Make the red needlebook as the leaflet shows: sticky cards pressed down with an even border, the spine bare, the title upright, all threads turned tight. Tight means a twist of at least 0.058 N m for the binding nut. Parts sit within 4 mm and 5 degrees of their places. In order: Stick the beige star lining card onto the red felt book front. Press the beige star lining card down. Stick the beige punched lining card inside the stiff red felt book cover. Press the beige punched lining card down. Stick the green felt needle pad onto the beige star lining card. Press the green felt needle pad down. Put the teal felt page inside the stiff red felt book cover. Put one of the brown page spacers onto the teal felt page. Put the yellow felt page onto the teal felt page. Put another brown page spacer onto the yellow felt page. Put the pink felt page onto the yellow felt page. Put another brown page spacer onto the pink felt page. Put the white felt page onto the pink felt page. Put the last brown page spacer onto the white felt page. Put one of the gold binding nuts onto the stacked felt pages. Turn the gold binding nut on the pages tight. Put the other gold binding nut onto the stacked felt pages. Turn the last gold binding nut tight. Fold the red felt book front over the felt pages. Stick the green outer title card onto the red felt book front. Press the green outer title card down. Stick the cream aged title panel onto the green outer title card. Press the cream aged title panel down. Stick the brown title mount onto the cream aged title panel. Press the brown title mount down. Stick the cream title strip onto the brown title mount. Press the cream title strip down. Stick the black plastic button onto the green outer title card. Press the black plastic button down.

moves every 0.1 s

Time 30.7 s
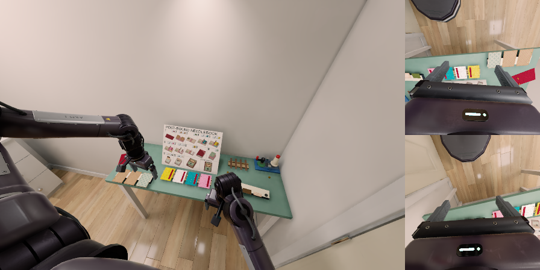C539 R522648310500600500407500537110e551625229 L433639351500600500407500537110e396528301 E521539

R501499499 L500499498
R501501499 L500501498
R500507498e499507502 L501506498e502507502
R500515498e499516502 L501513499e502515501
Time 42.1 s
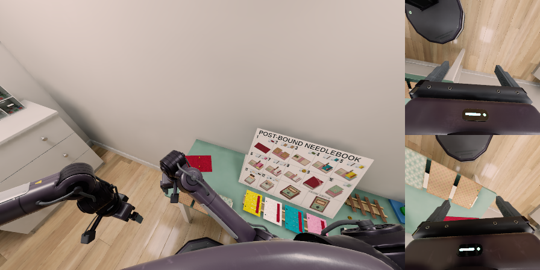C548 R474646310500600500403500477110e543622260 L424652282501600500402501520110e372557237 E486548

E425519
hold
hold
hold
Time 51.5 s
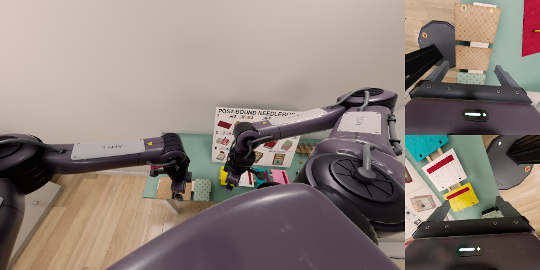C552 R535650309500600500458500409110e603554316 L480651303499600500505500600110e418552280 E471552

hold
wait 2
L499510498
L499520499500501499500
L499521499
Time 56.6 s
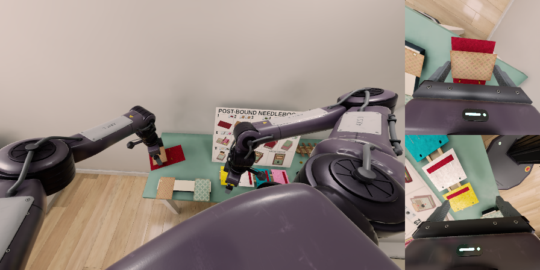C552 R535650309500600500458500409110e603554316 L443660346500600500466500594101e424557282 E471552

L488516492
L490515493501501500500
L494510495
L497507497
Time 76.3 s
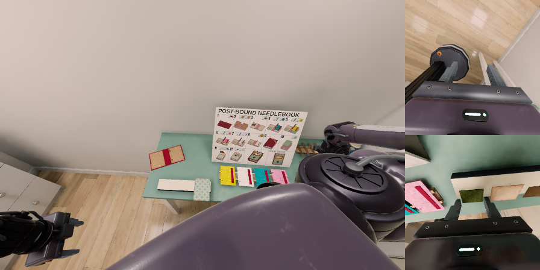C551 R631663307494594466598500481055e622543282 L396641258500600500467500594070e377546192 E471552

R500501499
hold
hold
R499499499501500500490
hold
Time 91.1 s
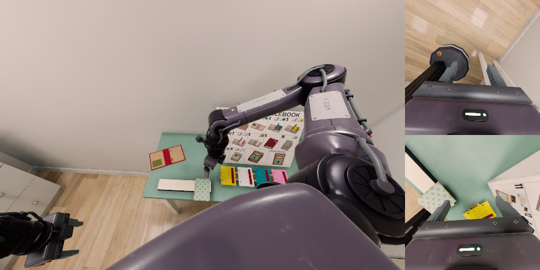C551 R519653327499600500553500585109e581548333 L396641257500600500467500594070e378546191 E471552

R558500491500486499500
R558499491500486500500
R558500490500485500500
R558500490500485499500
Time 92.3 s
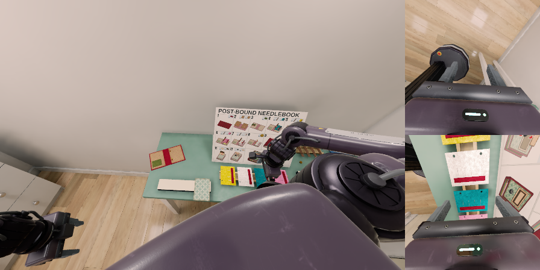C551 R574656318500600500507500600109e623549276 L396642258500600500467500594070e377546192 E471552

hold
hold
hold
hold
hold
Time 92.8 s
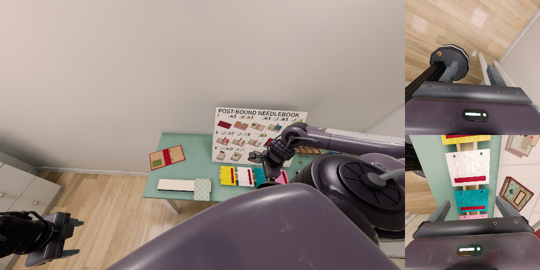C551 R574656318500600500507500600109e623549277 L396642258500600500467500594070e377546192 E471552

R499500499
hold
hold
hold
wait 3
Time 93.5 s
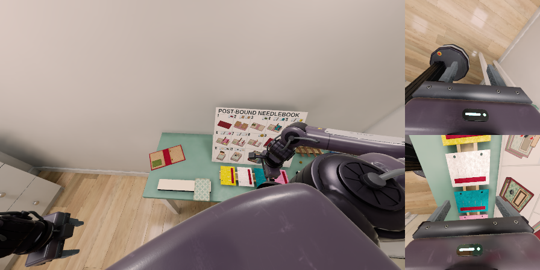C551 R574656318500600500507500600109e623549277 L396642258500600500467500595070e377546192 E471552

R500508499
R500517498
R500518498
R500514498501501500500e497496514
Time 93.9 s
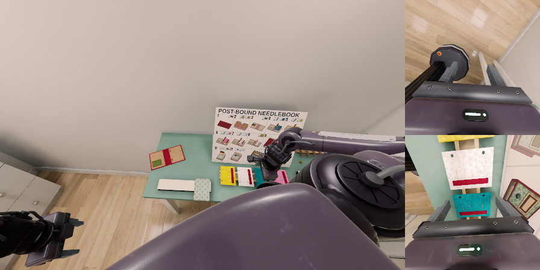C551 R573662318500600500508500600109e622549281 L396641258500600500467500595070e377546192 E471552

R500511498e497495513
R500509499e497498511
R500504500500500500500
hold
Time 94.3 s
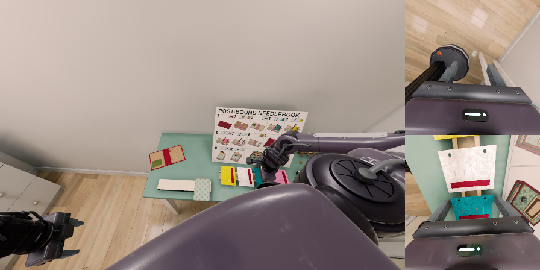C551 R573666317500600500508500600109e621548285 L396642258500600500467500594070e377546192 E471552

hold
R500499499500500500483
hold
R500500499
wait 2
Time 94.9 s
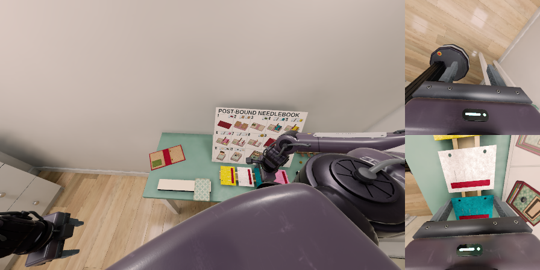C551 R573666317500600500508500600098e621548286 L396642258500600500467500594070e377546192 E471552

hold
hold
R501499499500500500493
R501499499500500500504
hold
R500500499
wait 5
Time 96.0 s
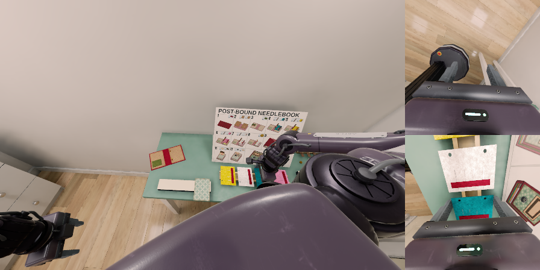C551 R573666317500600500508500600097e621548285 L396642258500600500467500594070e377546192 E471552

R500487499
R498475499
R485471500500499500500
R469473501500497500500
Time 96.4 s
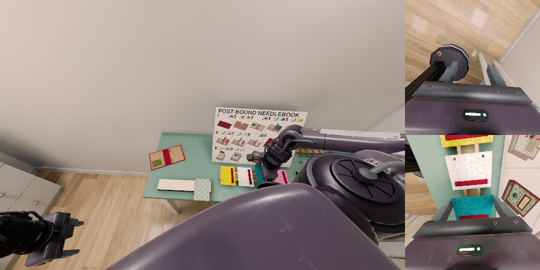C551 R570657318500600500508500600097e622547282 L396641258500600500467500595070e377546192 E471552

R455484504500495500500
R445495505500494500500
R441500505500494500500
R442500504500494500500
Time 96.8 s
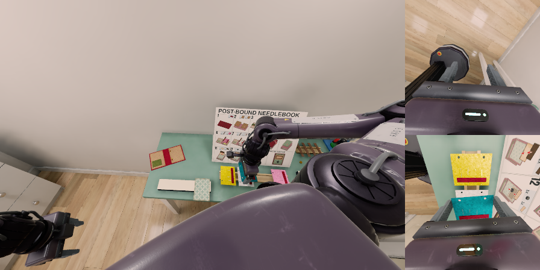C551 R548653320500600500499500600097e613551305 L396642258500600500467500595070e377546192 E471552

R443499504500494500500e449507559
R443499504500494501500e444503552
R443499508500495501500e442503543 Le499499501
R444499511500495500500
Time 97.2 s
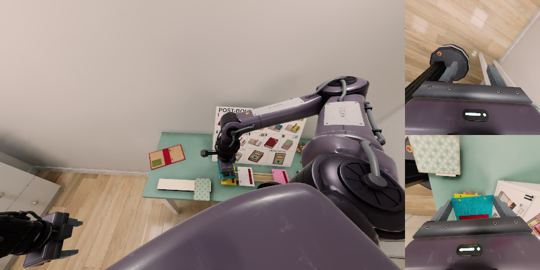C551 R523652323500600500491500600097e590552328 L396641257500600500467500595070e378546191 E471552

R444500514500494500500
R445500518500494501500
R447499522500494501500
R449499524501494500500
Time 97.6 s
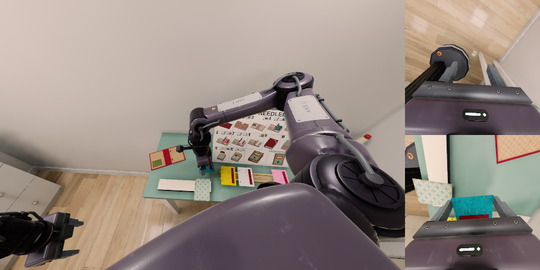C551 R498653332500600500482500598097e565555338 L397641257500600500467500595070e378546191 E471552

R449499526501494501500
R450499527500494501500
R451499527500494500500
R452500526501494500500
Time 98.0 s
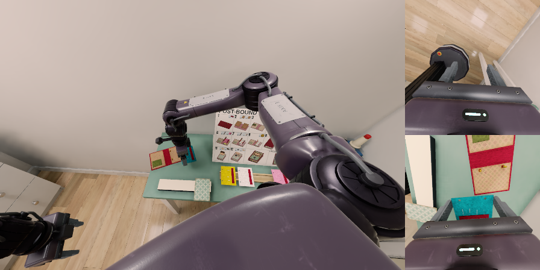C551 R475653344501600500472501596097e542555339 L397641257500600500467500595070e378546191 E471552

R458506523501495501500
R468513518501497501500
R484516511
R497515504
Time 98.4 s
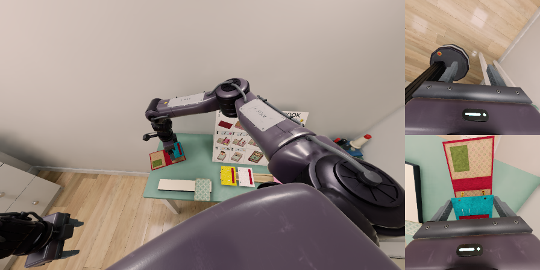C551 R461657352500600500468500595097e526558335 L397642257500600500467500594070e379546191 E471552

R503509500
hold
R501499500500499500500
R501499500
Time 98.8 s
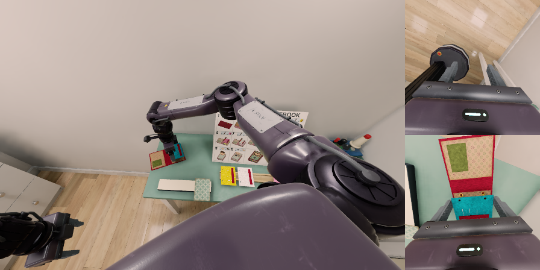C551 R460660352500600501467500594097e525560335 L397641257500600500467500595070e378546191 E471552

hold
hold
hold
R503499500
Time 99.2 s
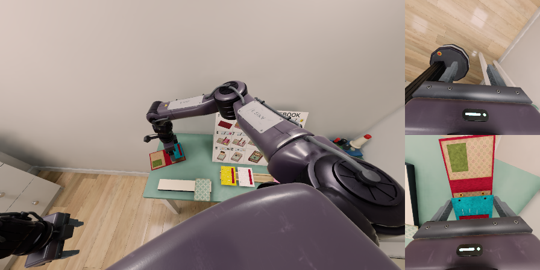C551 R460660352500600500467500594097e526560335 L397641257500600500467500594070e378546191 E471552

hold
hold
R502499499
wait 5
R501500499
R501502499
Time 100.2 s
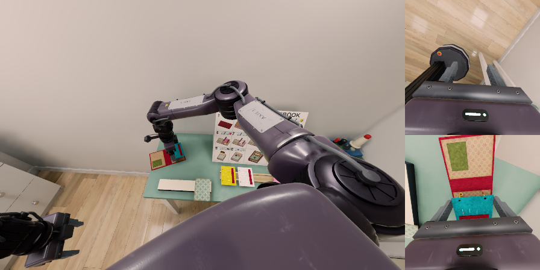C551 R461660352500600501467500594097e526560335 L397641257500600500467500595070e378546191 E471552

R501504499
R501504499
R501503499
R501502499
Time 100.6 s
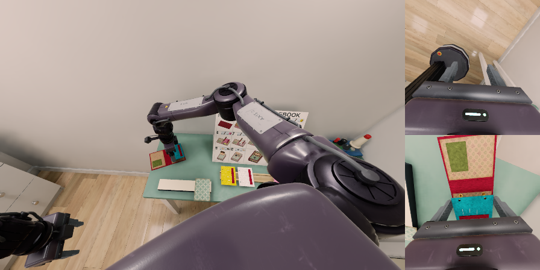C551 R461662352500600501467500594097e525561335 L397641257500600500467500594070e378546191 E471552

R502502499
R502503500
R502503500
R501501499
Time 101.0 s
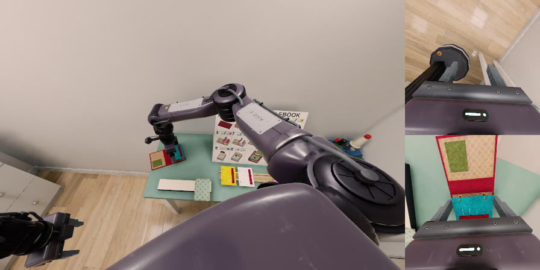C551 R461663352500600500467500594097e525561335 L397641257500600500467500594070e378546191 E471552

hold
hold
R502503500
R502507500
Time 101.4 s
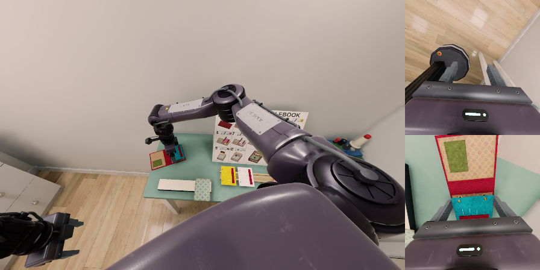C551 R461665352500600500467500594097e525562334 L397641257500600500467500595070e378546191 E471552

R501507499
R501505499500500500510
R502503499500500500507
hold
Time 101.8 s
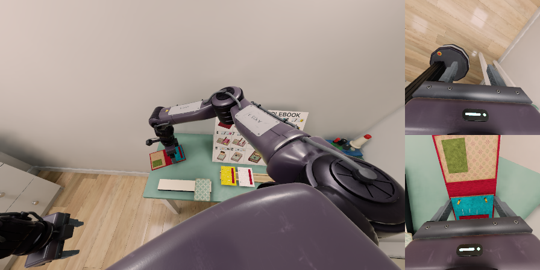C551 R461667352500600500467500594097e524563334 L397641257500600500467500595070e378546191 E471552

hold
hold
hold
hold
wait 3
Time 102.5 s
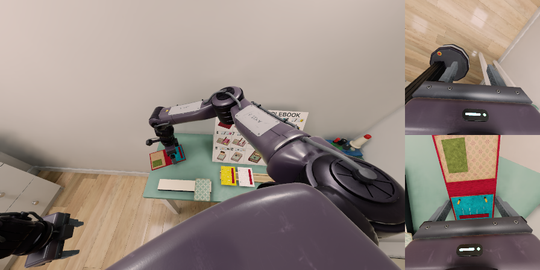C551 R461667352500600500467500594104e524563334 L397641257500600500467500595070e378546191 E471552

R501488499
R502476499
R508467495
R516465487500500500504
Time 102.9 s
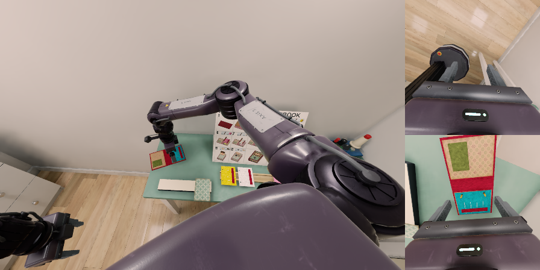C551 R462658351500600500467500594104e528558336 L397641257500600500467500595070e379546191 E471552

R528473477
R538486469499499500500e539490508
R542493465499499500500e539493506 Le498500503
R542494464500499500500
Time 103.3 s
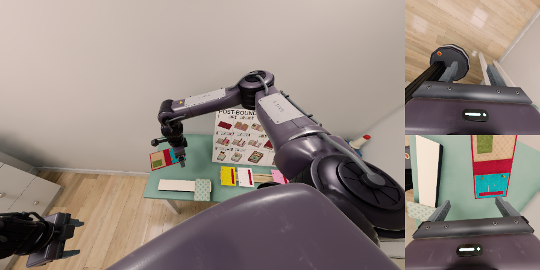C551 R476651339500600500466500594108e545554340 L397642257500600500467500595070e378546191 E471552

R543494464
R541493465499499500500
R537494468
R532495473
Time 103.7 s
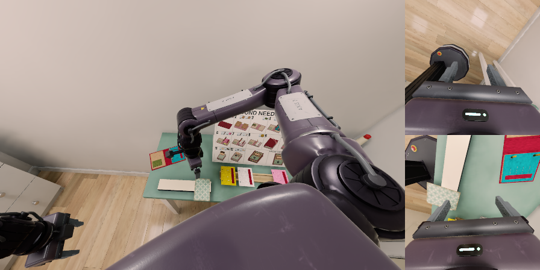C551 R493647324499600500465500594108e561553339 L396642257500600500467500594070e378547191 E471552

R523497482500499499500e514493499
R515498488e504488500
R507498494e502492501
Re500497501
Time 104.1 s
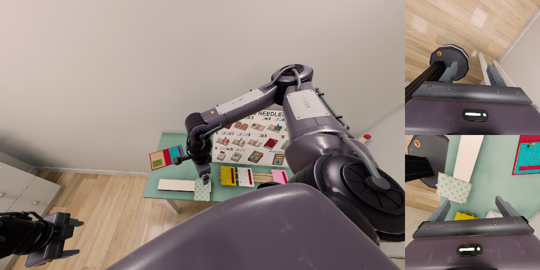C551 R500646318500600500464500593108e565550339 L396642257500600500467500594070e378547191 E471552

hold
hold
hold
hold
R500500499
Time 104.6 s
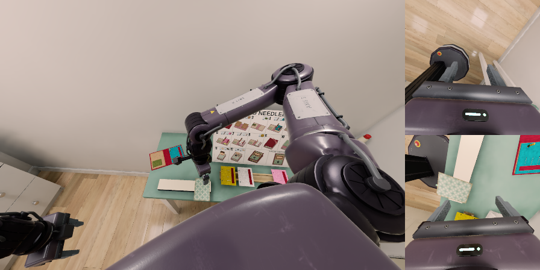C551 R500646318500600500464500593108e565549339 L396641257500600500467500595070e378546191 E471552

hold
hold
hold
B500497497
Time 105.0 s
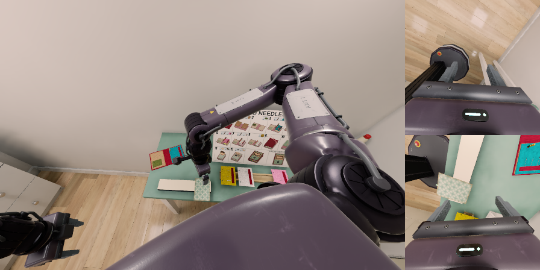C551 R500646318500600500464500593108e564549339 L397641257500600500467500595070e378547191 E471552

B498488488
B495476476
B493464464
B491453454
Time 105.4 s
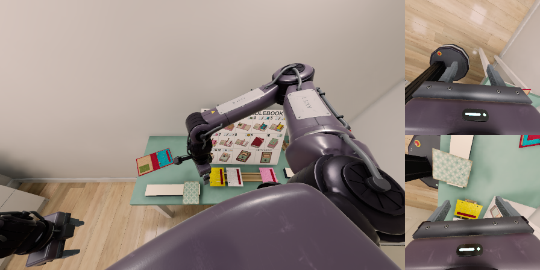C551 R502646318501600500464500593108e568549339 L398642258501600500467500594070e380546192 E472552

B489446447
R502500500 B488442443
B487440440
B487442441
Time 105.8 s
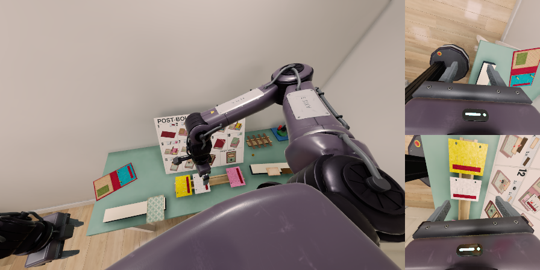C552 R500647317500600500464500593108e559549338 L397641257500600500467500595070e376546186 E471552

B488446445
B490453452
B492461461
B495472472
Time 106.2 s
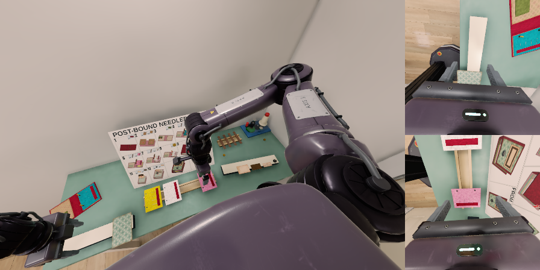C552 R499647317500600500464500593108e560549338 L396641257500600500467500594070e375546188 E471552

B498484484
hold
hold
hold
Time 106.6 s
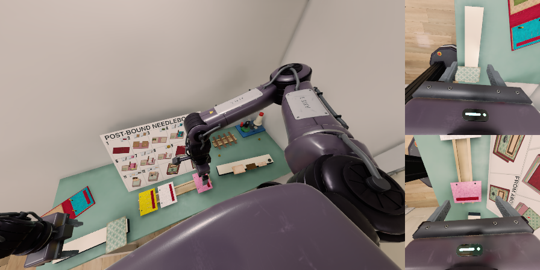C551 R499646317500600500464500593108e563549339 L396642257500600500467500594070e378547190 E471552

hold
hold
hold
hold
